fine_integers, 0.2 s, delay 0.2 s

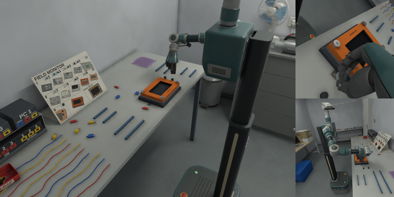R 443 -327 893, 0 1 -100, -31 95 0, 14, tips 15 32 124, 24 60 125, 6 61 125, -10 41 57, -22 41 51. Base. Camera -195 1072 1715, 43 -70 -57, -86 -51 -2
44325,-32680,89266,-4966,30971,82,1368,1456,3154,12368,2370,5989,12537,628,6056,12486,-1027,4135,5694,-2175,4129,5109,0,0,0

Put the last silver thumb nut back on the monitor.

50576,-27061,89218,-14149,28085,-59,40,1689,4668,11844,2207,5110,12244,630,5284,12211,-1051,4152,5691,-2137,4134,5079,12,-7,1
